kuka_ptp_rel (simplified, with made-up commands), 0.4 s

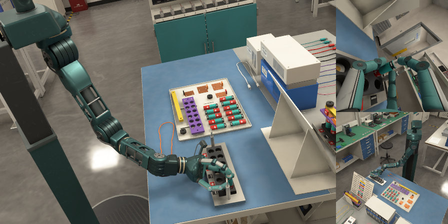R joints 76 20 67 67 -50 -10, 337 -578 79, 44 -90 -1, -78 -38 50, 32, tips 0 -24 152, 21 12 153, -21 12 153. Torso joints 658. Base. Camera -116 -1151 880, 37 74 -57, 82 -55 -18

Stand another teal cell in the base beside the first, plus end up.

PTP_REL {A1 0.38, A2 -4.44, A3 13.21, A4 -6.28, A5 -5.70, A6 7.37}
GRIP(30.6)
SET_middle({middle_x 1.0, middle_y 0.2, middle_z -0.1})
